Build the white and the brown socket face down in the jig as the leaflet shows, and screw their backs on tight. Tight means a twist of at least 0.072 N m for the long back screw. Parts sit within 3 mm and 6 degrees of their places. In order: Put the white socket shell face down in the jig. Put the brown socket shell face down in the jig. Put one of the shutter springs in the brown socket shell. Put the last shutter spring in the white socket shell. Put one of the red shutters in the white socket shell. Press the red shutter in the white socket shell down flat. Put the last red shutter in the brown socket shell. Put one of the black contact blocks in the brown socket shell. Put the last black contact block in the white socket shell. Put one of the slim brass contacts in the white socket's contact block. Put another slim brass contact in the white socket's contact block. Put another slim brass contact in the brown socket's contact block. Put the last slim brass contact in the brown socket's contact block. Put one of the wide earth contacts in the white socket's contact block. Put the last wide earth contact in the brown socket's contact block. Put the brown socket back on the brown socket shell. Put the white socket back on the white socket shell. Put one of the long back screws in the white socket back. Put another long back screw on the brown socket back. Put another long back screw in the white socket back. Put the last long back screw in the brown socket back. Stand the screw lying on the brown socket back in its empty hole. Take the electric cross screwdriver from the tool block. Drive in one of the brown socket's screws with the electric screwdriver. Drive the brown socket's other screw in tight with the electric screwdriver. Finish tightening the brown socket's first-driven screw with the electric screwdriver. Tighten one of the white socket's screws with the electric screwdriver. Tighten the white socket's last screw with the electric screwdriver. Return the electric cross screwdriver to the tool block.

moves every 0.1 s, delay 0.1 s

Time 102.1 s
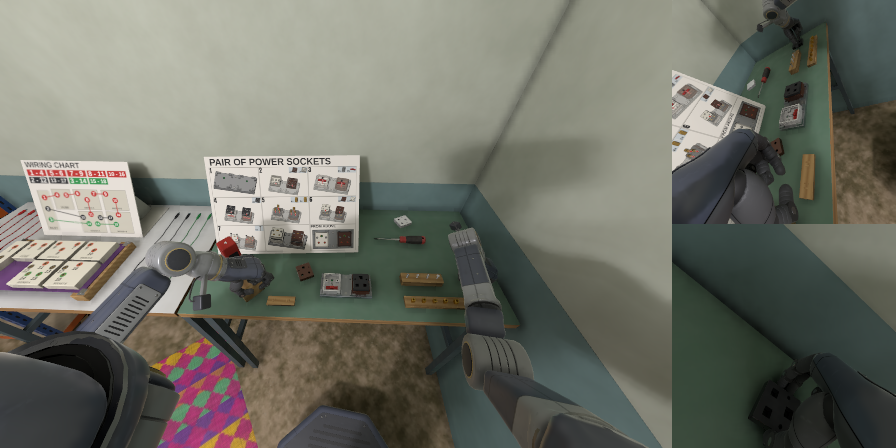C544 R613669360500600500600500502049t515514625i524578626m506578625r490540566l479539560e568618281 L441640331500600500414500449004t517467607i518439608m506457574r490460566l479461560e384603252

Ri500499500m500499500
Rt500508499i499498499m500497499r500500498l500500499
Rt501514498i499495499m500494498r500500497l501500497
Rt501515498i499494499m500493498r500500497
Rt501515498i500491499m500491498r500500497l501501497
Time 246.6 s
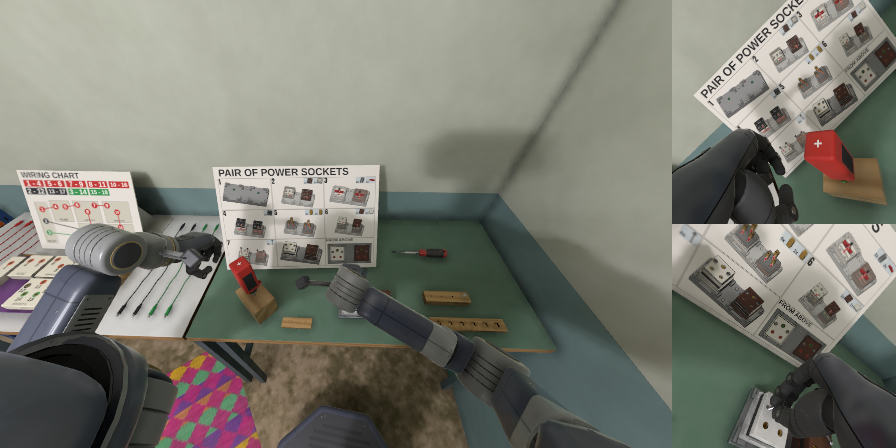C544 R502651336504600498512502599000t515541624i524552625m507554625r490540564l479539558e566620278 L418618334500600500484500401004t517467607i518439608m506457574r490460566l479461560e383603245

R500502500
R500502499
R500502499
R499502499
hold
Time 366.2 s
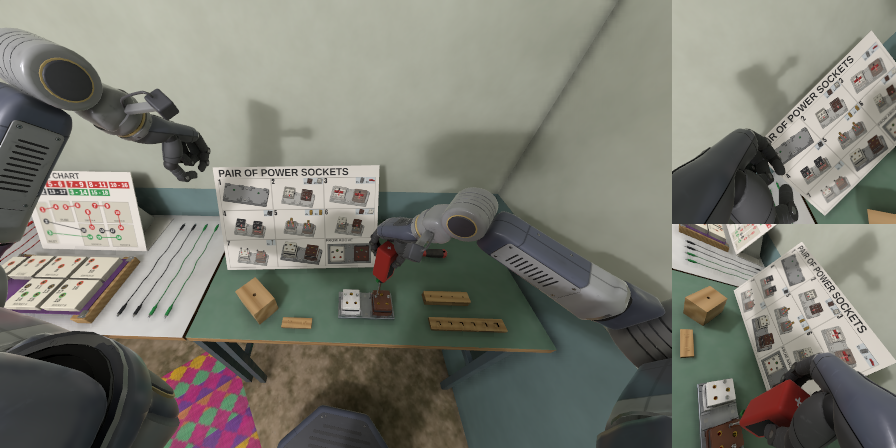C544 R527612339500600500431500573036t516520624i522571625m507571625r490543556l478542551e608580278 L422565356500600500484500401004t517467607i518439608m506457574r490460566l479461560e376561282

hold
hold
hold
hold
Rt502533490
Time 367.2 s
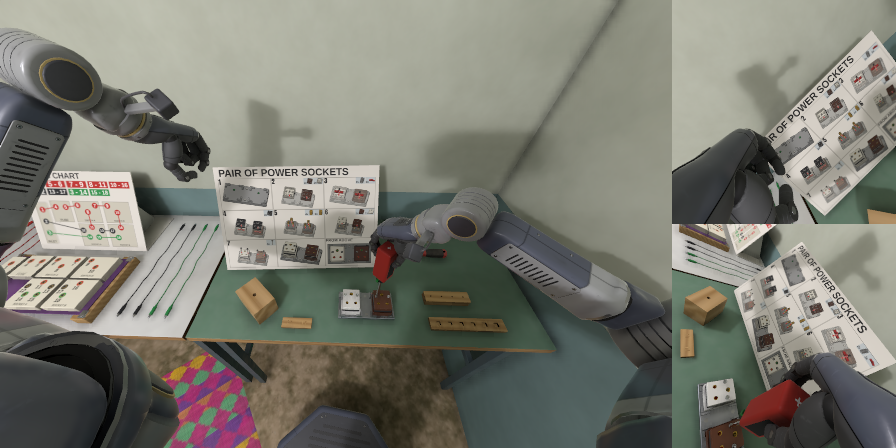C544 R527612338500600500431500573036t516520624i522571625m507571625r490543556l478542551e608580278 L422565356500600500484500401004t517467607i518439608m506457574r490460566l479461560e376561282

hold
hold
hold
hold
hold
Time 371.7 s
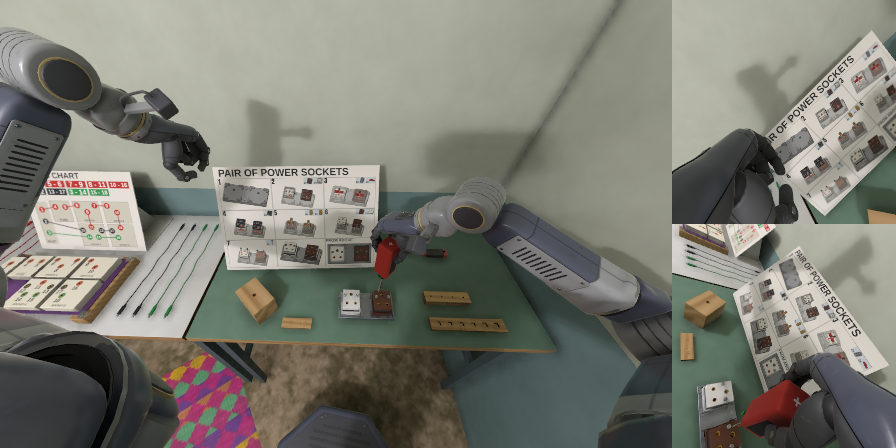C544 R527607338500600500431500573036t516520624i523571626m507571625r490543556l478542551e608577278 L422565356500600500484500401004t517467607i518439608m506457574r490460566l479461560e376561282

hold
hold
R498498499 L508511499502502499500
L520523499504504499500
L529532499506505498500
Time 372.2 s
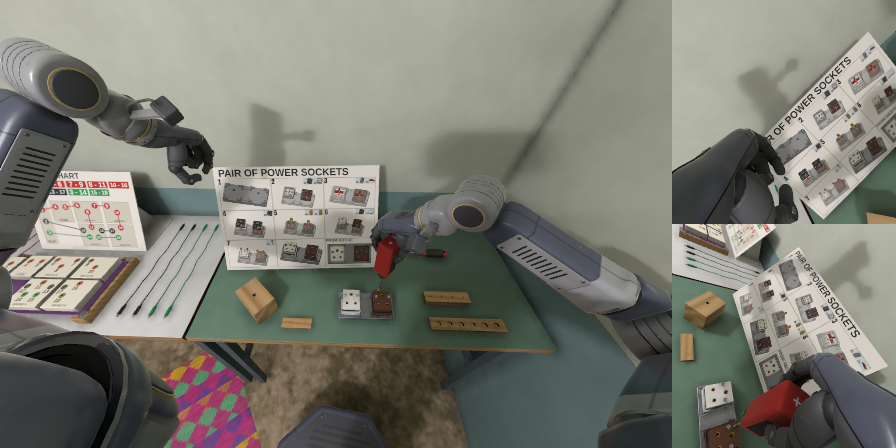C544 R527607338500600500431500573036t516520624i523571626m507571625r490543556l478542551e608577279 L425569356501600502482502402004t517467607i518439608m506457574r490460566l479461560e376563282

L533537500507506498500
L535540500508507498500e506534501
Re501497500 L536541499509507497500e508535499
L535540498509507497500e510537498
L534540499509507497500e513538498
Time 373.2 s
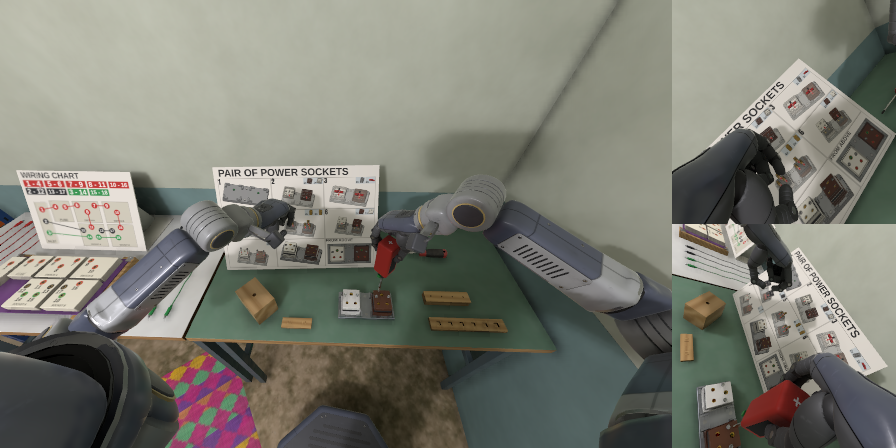C544 R526606338500600500431500573036t516520624i523571626m507571625r490543556l478542551e608576279 L464612358513595527460530413004t517467607i518439608m506457574r490460566l479461560e387600279

L532542499507505496500
L532542500507506496500e523528487
L531542500507506496500e522524488
L531543500506506496500
L529544500506506497500
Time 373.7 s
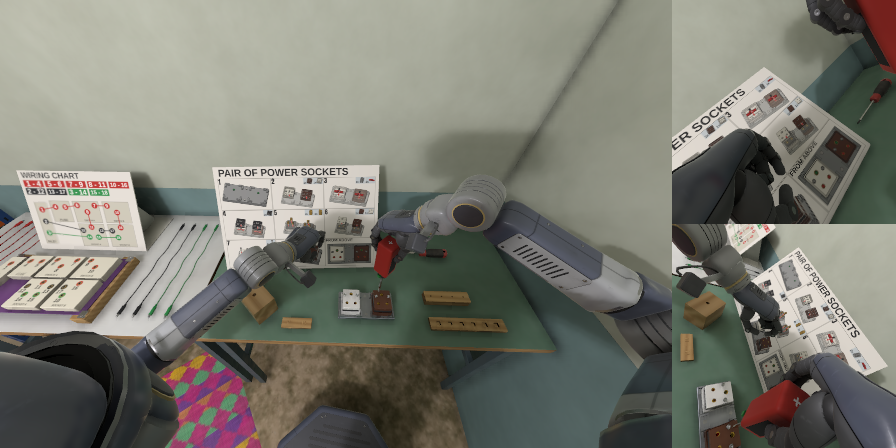C544 R526606338500600500431500573036t516520624i523571626m507571625r490543556l478542551e608576279 L484634359523590537454543423004t517467607i518439608m506457574r490460566l479461560e399617271

L523542499505504498500
L514539498504503498500
L506535499
L501530499
L499517499
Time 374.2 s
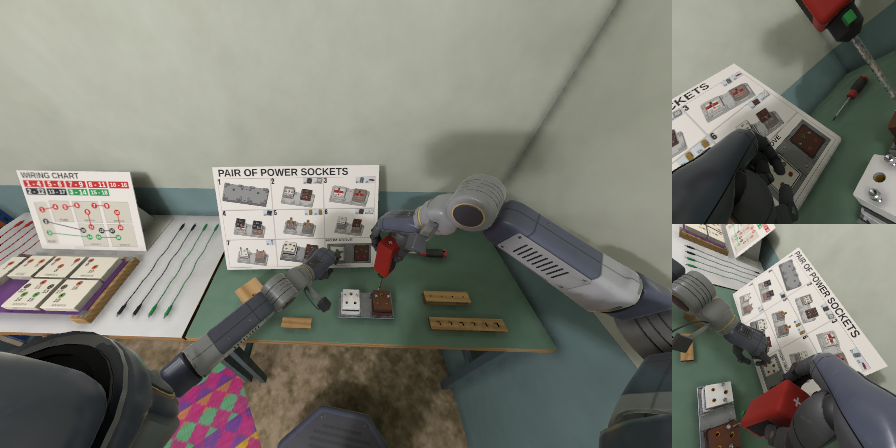C544 R526606338500600500431500573036t516520624i523571626m507571625r490543556l478542551e608576279 L493655359528587541450550429004t517467607i518439608m506457574r490460566l479461560e409626265

hold
L498500499
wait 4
L498499499
hold
hold
hold
R498505498
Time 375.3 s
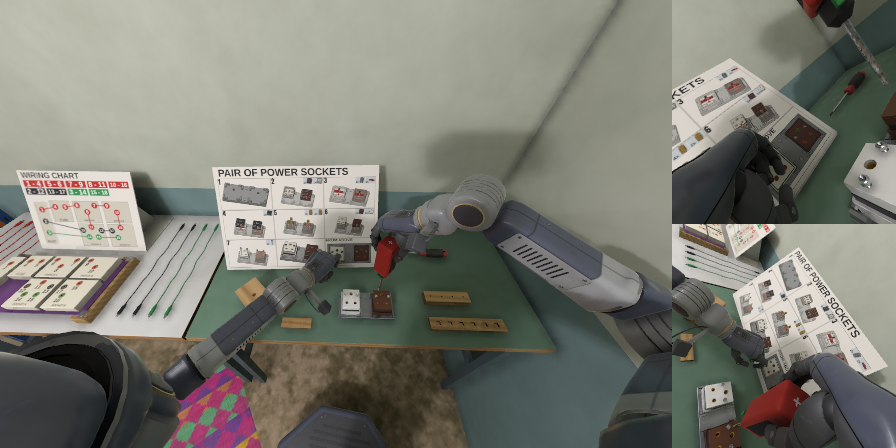C544 R526606338500600500431500573036t516520624i523571626m507571625r490543556l478542551e608576279 L493658359528587541451550429004t517467607i518439608m506457574r490460566l479461560e410627264

R497510497
R497510497
R497508498
hold
hold
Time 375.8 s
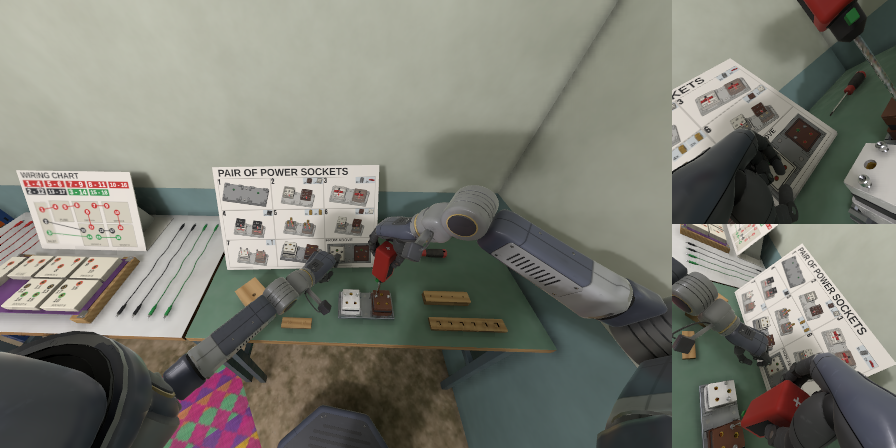C544 R526611337500600500431500573036t516520624i523571626m507571625r490543556l478542551e608579278 L493658359528587541451550429004t517467607i518439608m506457574r490460566l479461560e410627264

hold
R498500499
R498501499i499484495m498484493
R498502499
R499501499
R499500499
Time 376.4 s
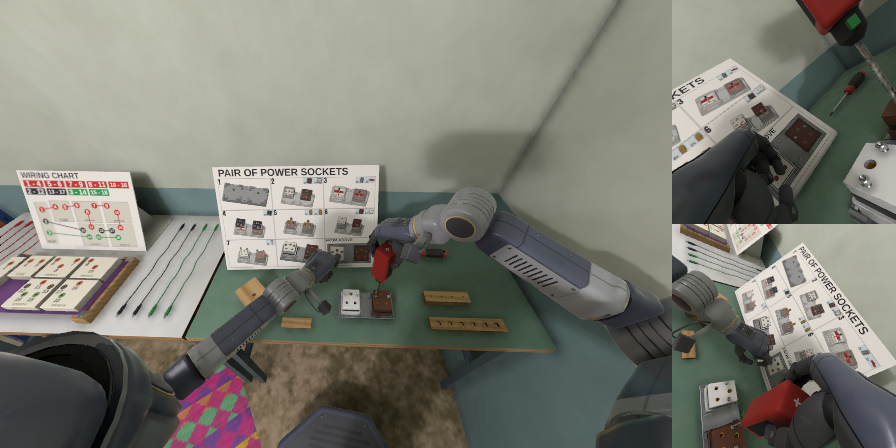C544 R525612337500600500431500573036t516520624i524571625m505570625r490543556l478542551e607579278 L493658359528587541451550429004t517467607i518439608m506457574r490460566l479461560e410627264

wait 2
R498501499
R499503499
R499504498
R499505499
R499505499
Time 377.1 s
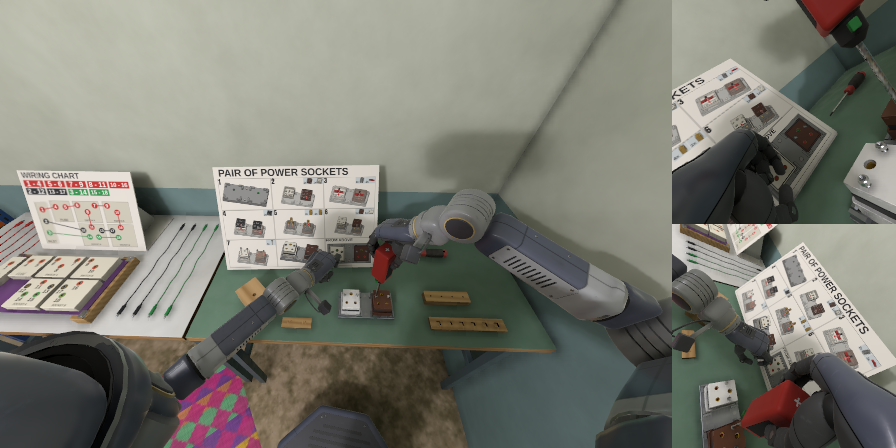C544 R525613338500600500431500573036t516520624i524570625m505570625r490543556l478542551e607580278 L493658360528587541451550429004t517467607i518439608m506457574r490460566l479461560e410627264

hold
Rm500485495
hold
hold
hold
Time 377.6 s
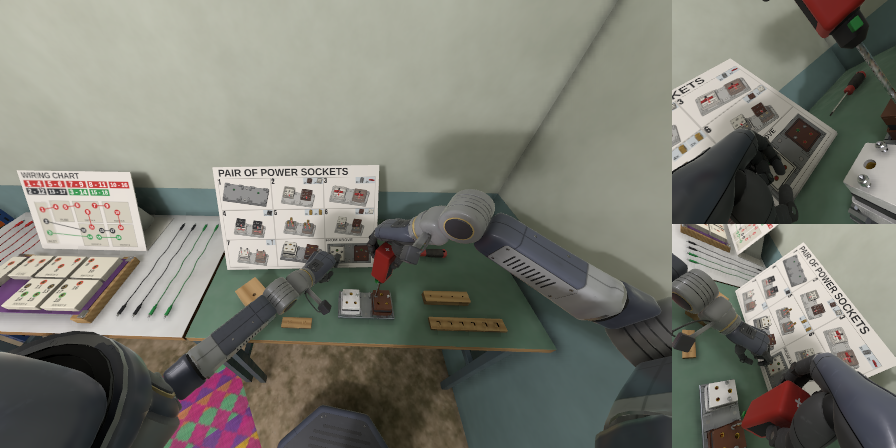C544 R525613338500600500431500572036t513520624i524570625m505571625r490543556l478542551e607580279 L493658360528587541451550429004t517467607i518439608m506457574r490460566l479461560e410627264

hold
Rt511533490i498487497m500482494
Rt515534490
hold
Rt520535490m497481493
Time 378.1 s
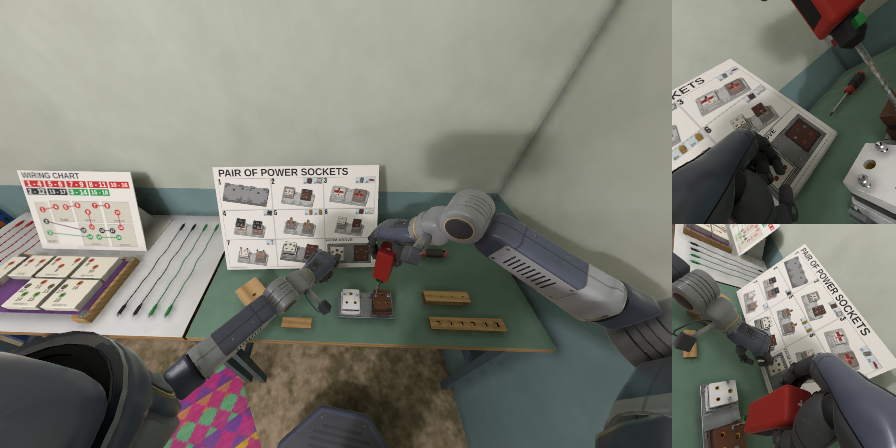C544 R525613338500600500430499571035t505520623i524567625m508572625r490543556l478542551e607580279 L493658360528587541451550429004t517467607i518439608m506457574r490460566l479461560e410627264

hold
Rt523535489i498490497
Rt524536489
hold
R500502500t525536488
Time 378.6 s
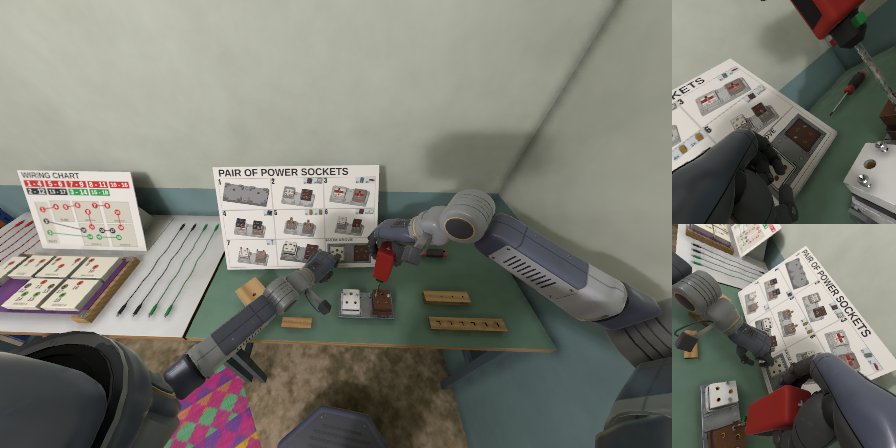C544 R525613338499600500429499571035t505519623i524567625m507572625r490543556l478542551e607580278 L493658360528587541451550429004t517467607i518439608m506457574r490460566l479461560e410627264

R500500499500502499500
R500500499500496499500
R499500499500490500500
R498499499500487500500t521536488i497487496e499500501
R498499498500488500500
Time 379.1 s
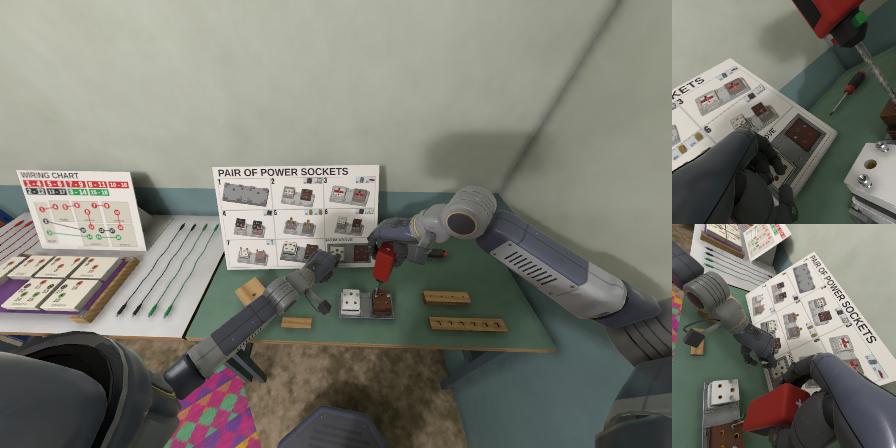C544 R525612338500600500423500563036t511519624i524568625m506572625r490543556l478542551e607581278 L493658359528587541451550429004t517467607i518439608m506457574r490460566l479461560e410627264

R498496499500493500500
R498493499t515536488i498485496m499484494
R498493499500502500500
hold
hold
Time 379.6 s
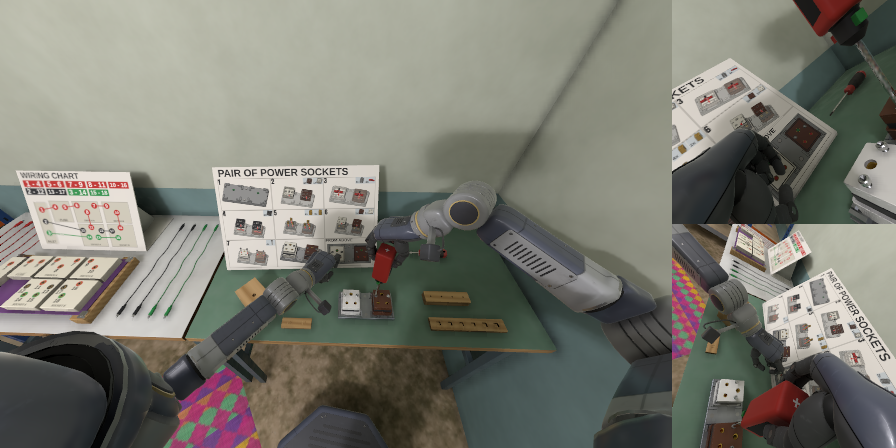C544 R525612337500600500415500552036t517519624i524570625m505571625r490543556l478542551e606580279 L493659359528587541451550429004t517467607i518439608m506457574r490460566l479461560e410627263

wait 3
Rt512535488
hold
hold
R499498499
R499500499
R499501499
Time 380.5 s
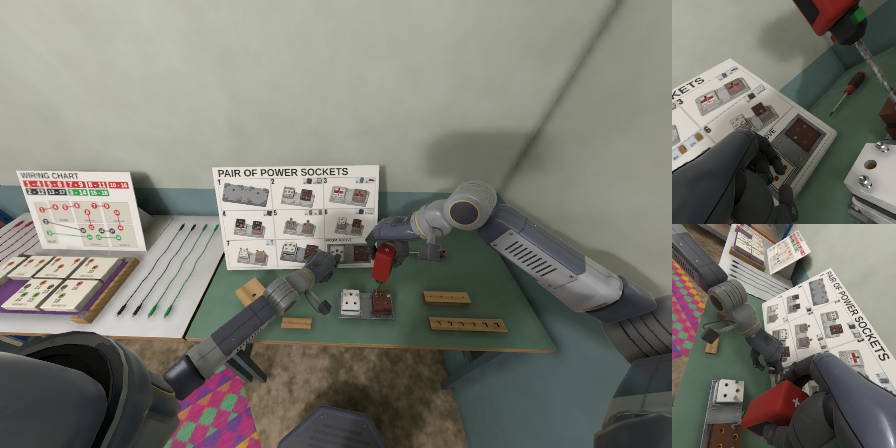C544 R525612337500600500415500552036t517519624i524570625m505571625r490543556l478542551e606580279 L493658359528587541451550429004t517467607i518439608m506457574r490460566l479461560e410627263

R499503499t511535488m500484494
R499503499500503500500
hold
hold
R499499499
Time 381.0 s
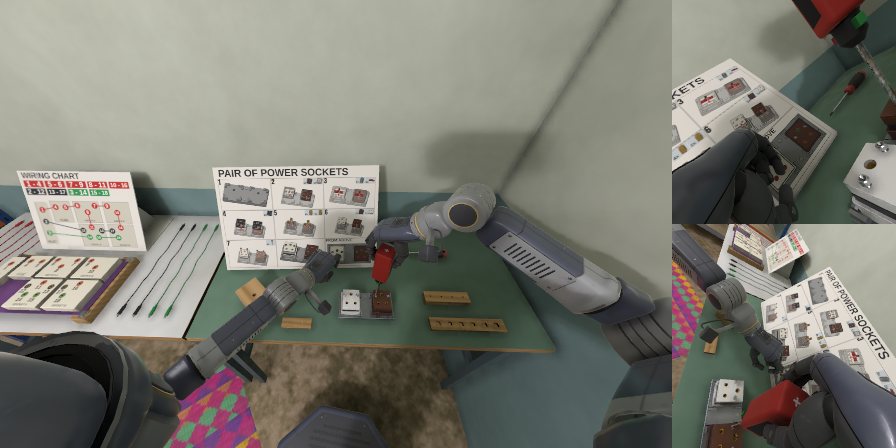C544 R525613337500600500415500553036t517519624i524570625m505571625r490543556l478542551e607581279 L493659359528587541451550429004t517467607i518439608m506457574r490460566l479461560e410627264

R499499499500501500500t510535489
R499498499500499500500
R498498499500498500500
R498498499500497500500
R498498499500497500500
Rt507534488i498483495
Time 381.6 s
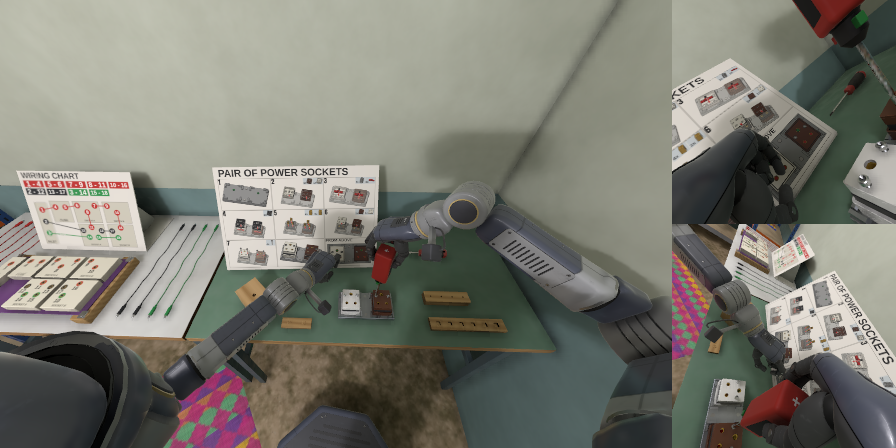C544 R525613337500600500413500548036t519520625i523571625m505570625r490543556l478542551e606581279 L493659359528587541451550429004t517467607i518439608m506457574r490460566l479461560e410627263

hold
R499498498
Rt505534489
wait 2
R499497499
R499496499
R498495499t504534489
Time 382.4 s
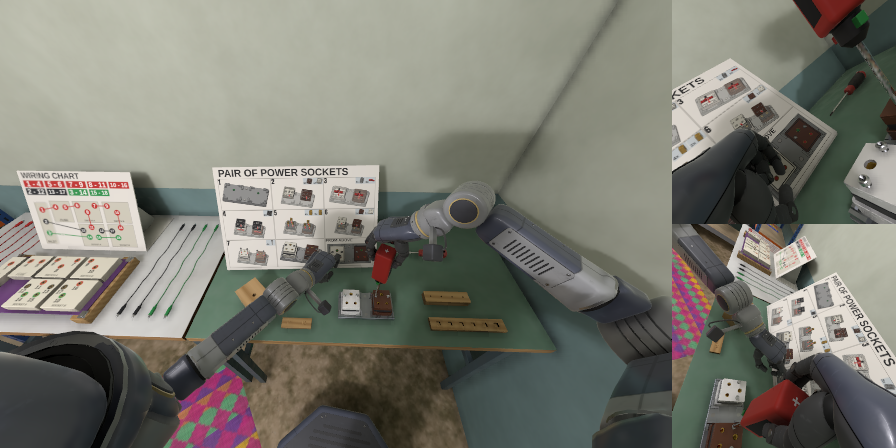C544 R525613337500600500412500548036t518520625i523571625m505570625r490543556l478542551e606581279 L493659359528587541451550429004t517467607i518439608m506457574r490460566l479461560e410627263

R498495499
R498495499
hold
hold
Rt501534489m501485494
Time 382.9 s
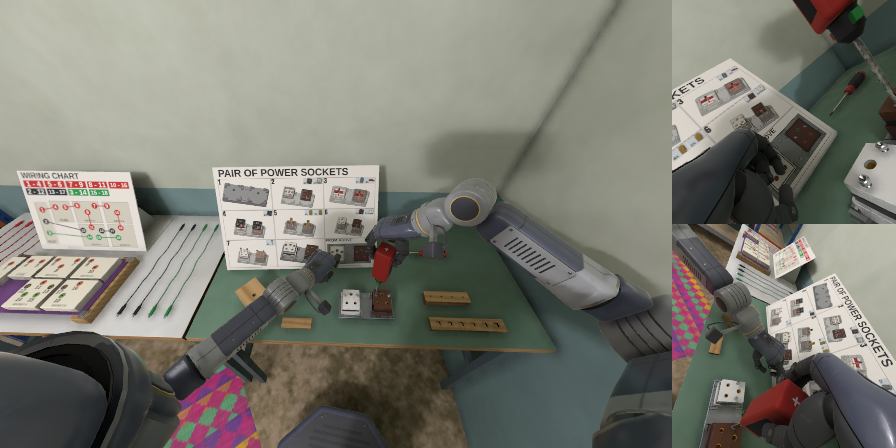C544 R525611337500600500412500548036t519520625i523571625m505570625r490543556l478542551e606581279 L493658359528587541451550429004t517467607i518439608m506457574r490460566l479461560e410627263

hold
hold
hold
R499500498500499500500t500534489i499483495
hold
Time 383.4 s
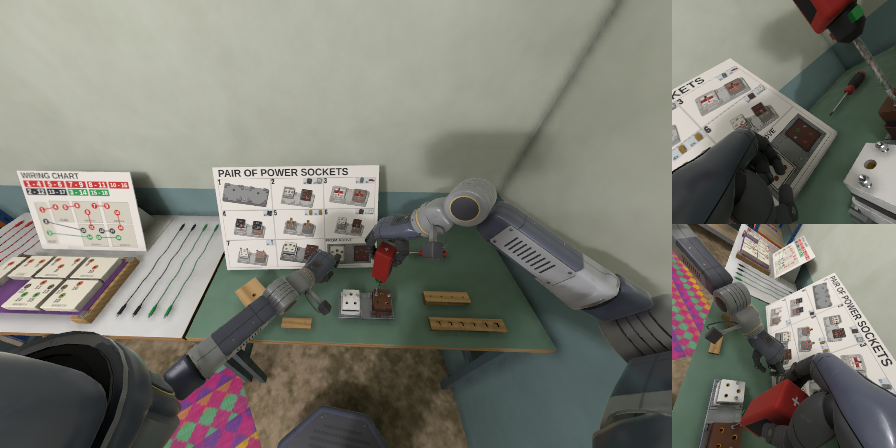C544 R525611337500600500413500548036t519520625i523571625m506570625r490543556l478542551e606581280 L493659359528587541451550429004t517467607i518439608m506457574r490460566l479461560e410627263

R499501499
R499501499
R498501499
hold
hold
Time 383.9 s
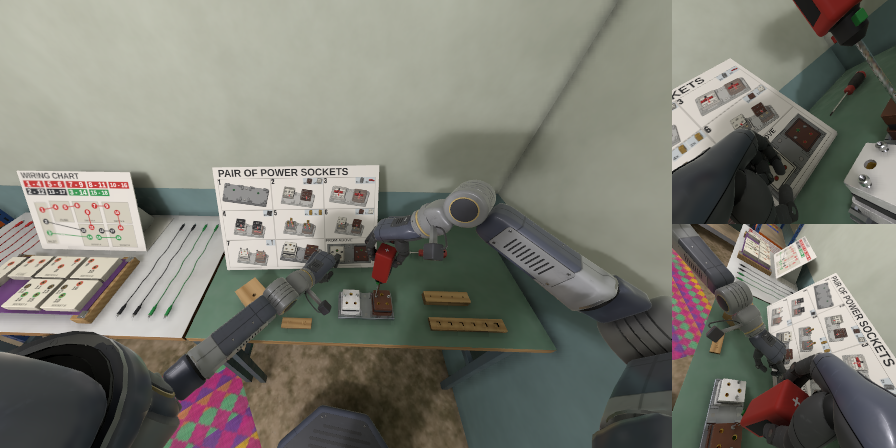C544 R525612337500600500412500548036t518520625i524571625m506570625r490543556l478542551e606581279 L493659359528587541451550429004t517467607i518439608m506457574r490460566l479461560e410627264

Rt500533489
hold
hold
R499499499 Lt504499501i499497502m500500501
Lt524488502i498483510m499500514r500501505l500500501
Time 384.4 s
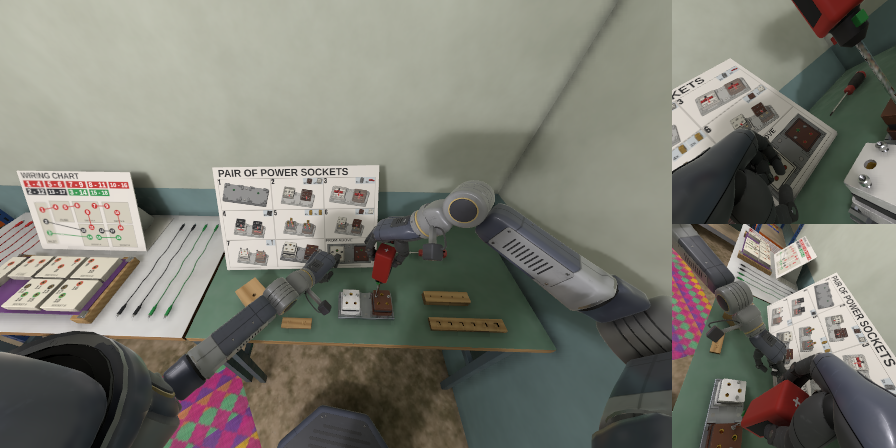C544 R525612337500600500412500548036t516520624i524570625m506571625r490543556l478542551e606581279 L493659359528587541451550429004t517467607i518439608m506457574r490460566l479461560e410627264

Lt541471495i501447507m497471546r498491535l500500514
Lt541455481i508429490m496418544r494448553l493477540
Lt521449470m499399512r493404529l481434535
Lt498456470i507476486m501427484r495413498l481421508
Li504491492l488447489
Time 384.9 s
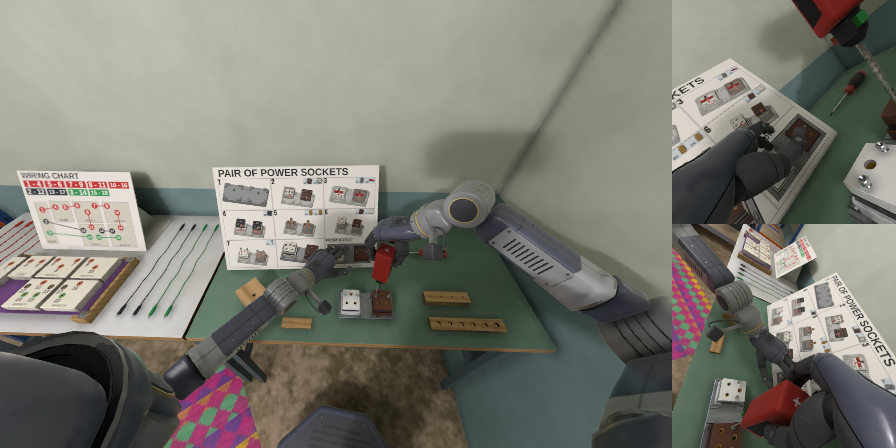C544 R525613337500600500412500548036t516520624i524570625m506571625r490543556l478542551e606581279 L493659359528587541451550429034t568414586i524365604m503366618r484386619l466417605e410627264

Lt495491492i501499499m501495495l498485492
Lt497507506i494521516m500521512r500506504l500500499
Lt494522513i490555528m499567515r502543517l502519510
Lt483535513i493578521m501594482r505586497l511558505
Lt472542502i497564507m502574456r506583460l516572477
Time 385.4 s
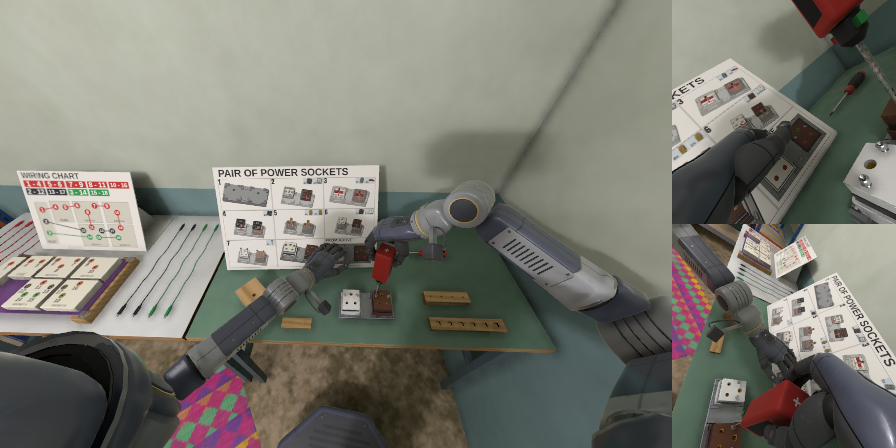C544 R525613337500600500412500548036t516520624i524570625m506571625r490543556l478542551e606581279 L493659359528587541451550429000t554412585i517398625m503403625r484392619l461397600e410627264

Lt472536495i500535498m503532458r505547451l513551461
Lt481523496m501506482r502512470l508516465
Lt491510496m500502493
Li501504499m500501495r500500494l501500494
L501495494t499501499i501504499
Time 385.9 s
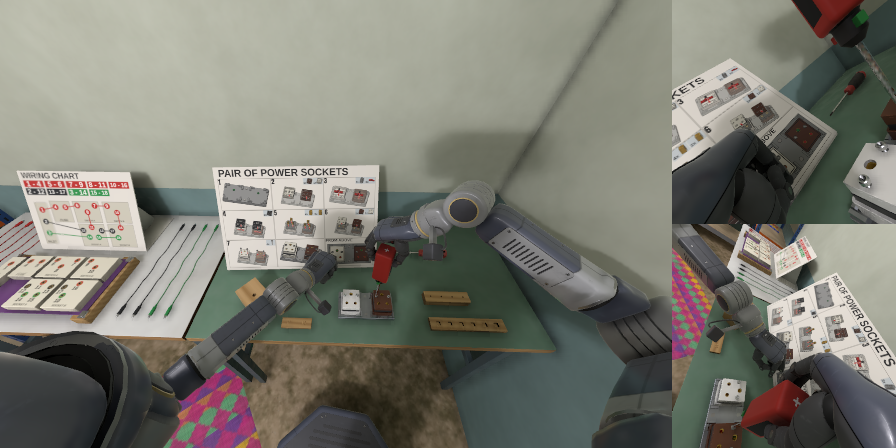C544 R525613337500600500412500548036t516520624i524570625m506571625r490543556l478542551e606581279 L493659359528587541451550429000t523454582i517449626m506457577r490461571l477461561e410627263

L504488484t499501499
L509483474t499501499r500500499
L514479466t499501499
L518482461502502498500e505504480
Re501498500 L522490459505505495500e494498484
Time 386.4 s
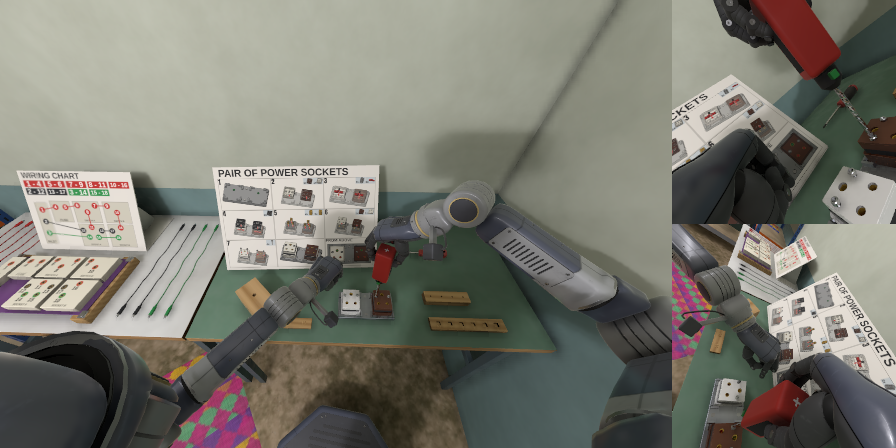C544 R525613337500600500412500548036t516520624i524570625m506571625r490543556l478542551e606581279 L499650348529586542451551429000t522456580i518452625m506457574r490460566l478462560e413629256

L522498462507507494500e492496487
L521502467507507494500e497498488
L519504470506506495500e500500490
L521507476505506496500e502501499
L524510484504505496500e506504509
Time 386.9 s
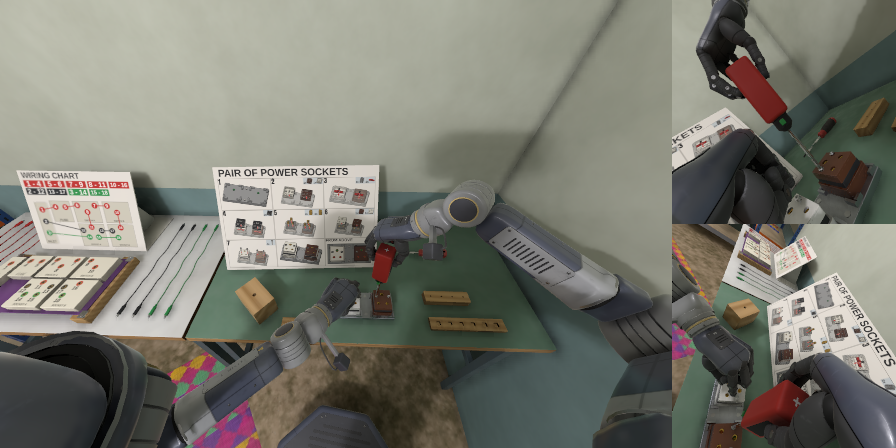C544 R525612337500600500412500548036t516520624i524570625m506571625r490543556l478542551e606581280 L511649330542577548449563442000t521456580i518452625m506457574r490460566l478462560e411628247

L525511494503504497500e513507514
L522512504e520510513
L516512508e520509509
L509511505e516506504
L503508502
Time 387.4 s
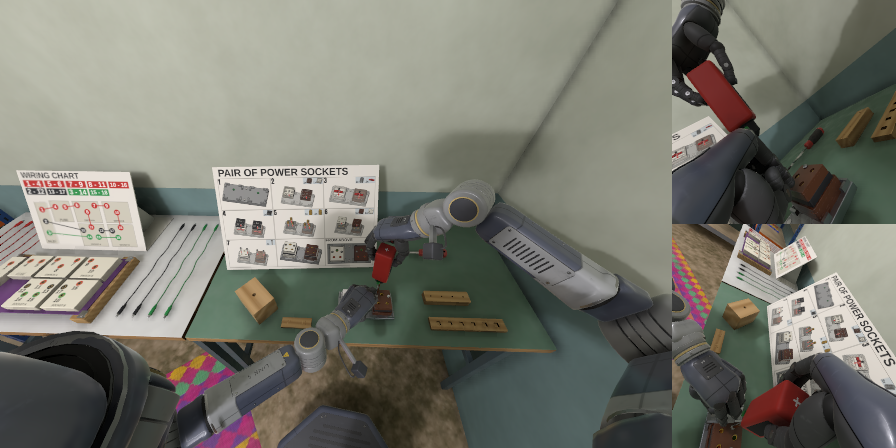C544 R525612337500600500412500548036t516520624i524570625m506571625r490543556l478542551e606580280 L523656330546574548448567446000t521456580i518452625m506457574r490460566l478462560e417631251

hold
hold
L499500499
L501500502
L502501504e506502506
L502502502e504501506
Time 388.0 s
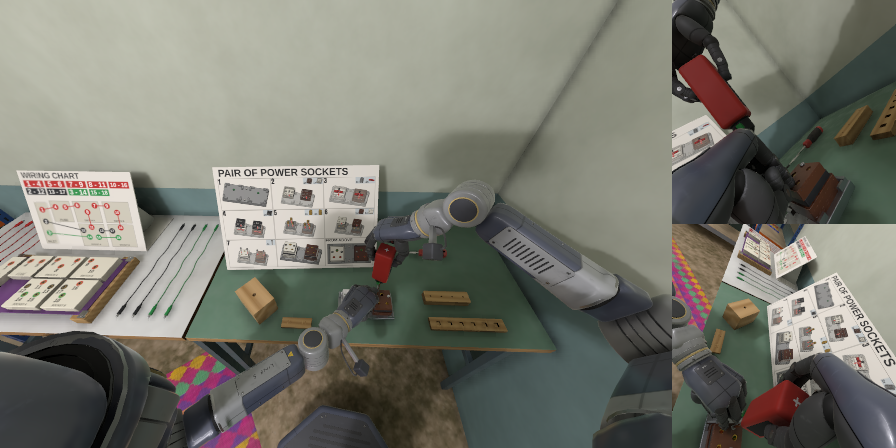C544 R525612337500600500412500548036t516520624i524570625m506571625r490543556l478542551e606581280 L524657332546574549449567446000t521456580i518452625m506457574r490460566l478462560e420632252

L500503500e503501503
Rt501534489i498485496 L499504499m500499501e503501502
L499504499e503501502
R499498499 L499504499e503501502
R499497499 Lm500499501
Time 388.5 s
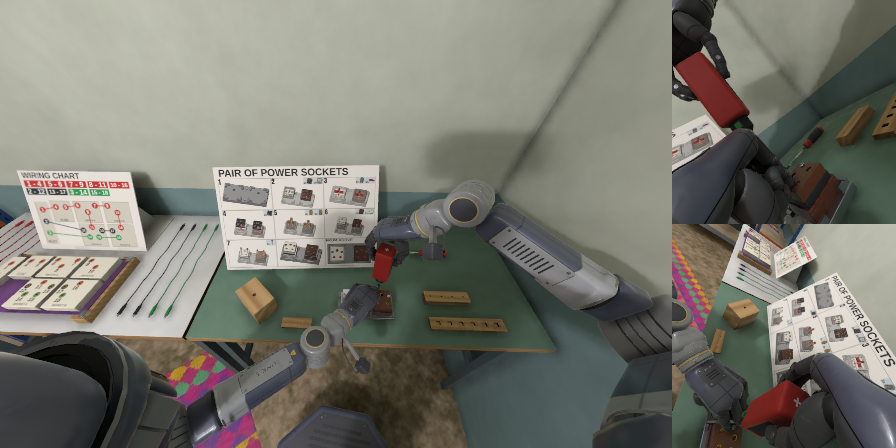C544 R525612338500600500412500548036t514520624i523570625m506571625r490543556l478542551e606581280 L525657333546574549449567446000t521456580i517452625m506457574r490460566l478462560e420632254

R498496499 Lm500499501
R498495499 Li499501500
R499495499t504534489 L499503499
R499495499 Lm500500499
R499495499 Li500502499
